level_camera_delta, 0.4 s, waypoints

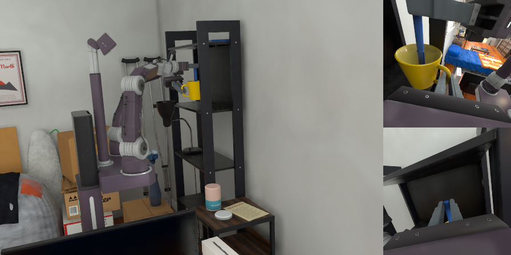R 16 25 2025, 73 2 68, 68 0 -73, 18. L -59 162 2009, 46 44 -77, -87 5 -49, 10. Camera 1455, -1 18 98, 100 6 0

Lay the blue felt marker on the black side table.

R485451469494501506482 L500499501500500499490
